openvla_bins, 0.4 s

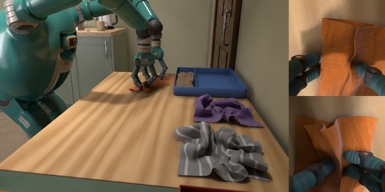R 1 -49 1080, 0 94 33, -94 -10 31, 12, tips 0 -12 140, 12 17 143, -12 17 144. L 48 -98 1211, 0 95 33, 94 11 -32, 50, tips 0 36 146, 12 -31 147, -12 -31 147. Base. Camera 318, -1 -95 -32

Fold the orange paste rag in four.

128 128 128 128 128 128 37 128 125 130 128 129 129 128 129 129 128 128 128 128 128 128 96 128 125 127 128 128 128 128 128 128 128 128 128
